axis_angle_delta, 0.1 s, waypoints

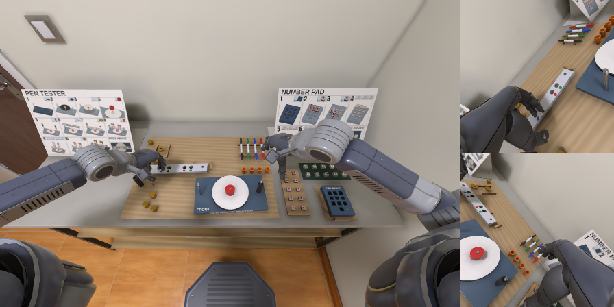R 439 -138 212, 0 0 -100, 94 34 0, 96, tips 15 -12 123, 21 106 124, 4 106 125, -13 107 122, -28 104 102. L 452 271 122, 0 0 -100, -94 33 0, 34, tips 15 -22 124, 24 -71 126, 6 -71 126, -10 -40 66, -21 -39 60. Base. Head 0 52. Camera 108 1 673, 62 0 -79, 0 -100 0

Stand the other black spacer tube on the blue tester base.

right position: 0.0 -0.1 0.0; rotation: 0.99 0.11 0.05 0.3; thumb: 0.0 0.0 0.0; index: 0.0 0.0 0.0
left position: 0.5 2.8 -0.7; rotation: -0.05 -0.07 1.00 3.1; gripper: 3.5; thumb: 0.0 0.0 0.0; index: 0.0 0.0 0.0; middle: 0.0 0.0 0.0; ring: 0.0 0.0 0.0; little: 0.1 0.0 0.0
base: 0.0 0.0 0.0
head: 0.7 0.3
